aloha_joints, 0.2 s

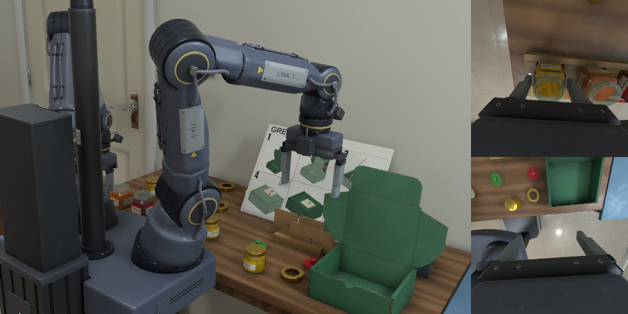R joints 15 -20 -11 113 -22 78 -22, 230 -398 293, 0 0 -100, 0 -100 0, 110. L joints 6 20 -31 126 -15 27 -21, 304 372 63, 0 0 -100, 1 -100 0, 72. Torso joints 540. Base. Camera -708 -857 686, 78 54 -31, 58 -81 4
[0.100, 0.347, -0.537, 2.191, -0.259, 0.466, -0.362, 0.65, 0.257, -0.355, -0.192, 1.980, -0.390, 1.369, -0.389, 1.00, 0.540, 0.000, 0.000, 0.000]

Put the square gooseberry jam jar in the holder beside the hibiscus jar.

[0.034, 0.262, -0.552, 2.152, -0.286, 0.594, -0.326, 0.65, 0.257, -0.355, -0.192, 1.981, -0.390, 1.369, -0.389, 1.00, 0.540, 0.000, 0.000, 0.000]
